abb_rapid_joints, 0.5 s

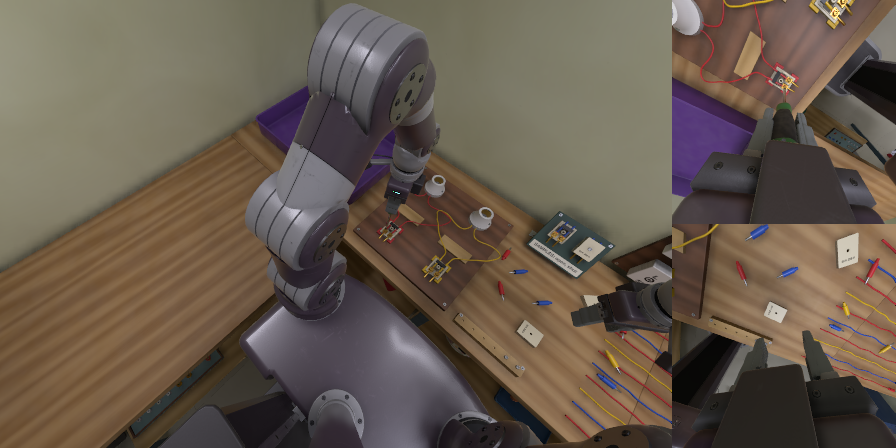R joints 9 14 22 103 0 41 -45, 422 -249 172, 1 -1 -100, 59 -81 1, 52. L joints 5 2 28 115 0 34 -72, 358 215 166, 0 0 -100, -92 -38 0, 31. Torso joints 706. Base. Camera -12 46 749, 34 34 -88, 71 -70 0
T_ROB_R: MoveAbsJ [9.4,14.1,21.7,103.0,-0.3,40.7,-45.1], vmax, fine, tool0;
T_ROB_R: g_MoveTo 51.5;
T_ROB_L: MoveAbsJ [5.0,2.3,28.1,115.2,-0.4,34.4,-72.0], vmax, fine, tool0;
T_ROB_L: g_MoveTo 30.9;
Set_torso [705.6];
Set_base [0.0,0.0,0.0];

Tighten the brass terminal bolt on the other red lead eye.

T_ROB_L: MoveAbsJ [4.7,2.2,28.1,115.2,-0.2,34.8,-5.8], vmax, fine, tool0;
T_ROB_L: g_MoveTo 20.6;
